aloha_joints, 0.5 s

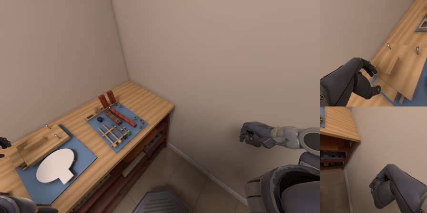R joints 107 42 -53 129 65 -105 -7, 304 -389 197, -1 0 -100, 100 1 -1, 0, tips 21 44 80, 17 48 124, 6 44 75, -10 40 66, -22 38 59. L joints 93 72 -67 51 79 -63 -29, 382 719 127, 1 -2 -100, -93 -36 0, 34, tips 15 -22 125, 24 -71 126, 6 -71 126, -10 -40 66, -21 -39 59. Torso joints 625. Base. Camera 113 -6 638, 70 -6 -72, -9 -100 0
[1.616, 1.255, -1.162, 0.896, 1.386, -1.096, -0.499, 0.35, 0.015, -0.022, 0.125, 0.024, -0.071, 0.126, 0.006, -0.071, 0.126, -0.010, -0.040, 0.066, -0.021, -0.039, 0.059, 1.860, 0.733, -0.920, 2.244, 1.135, -1.832, -0.123, 0.00, 0.021, 0.044, 0.080, 0.017, 0.048, 0.124, 0.006, 0.044, 0.075, -0.010, 0.040, 0.066, -0.022, 0.038, 0.059, 0.625, 0.000, 0.000, 0.000]

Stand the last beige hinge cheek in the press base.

[1.617, 1.254, -1.160, 0.892, 1.388, -1.095, -0.504, 0.35, 0.015, -0.022, 0.125, 0.023, -0.071, 0.126, 0.006, -0.071, 0.126, -0.010, -0.040, 0.066, -0.021, -0.039, 0.059, 1.861, 0.733, -0.919, 2.249, 1.136, -1.834, -0.120, 0.00, 0.021, 0.044, 0.080, 0.017, 0.047, 0.125, 0.006, 0.044, 0.074, -0.010, 0.040, 0.067, -0.022, 0.038, 0.059, 0.625, 0.020, -0.034, -0.222]
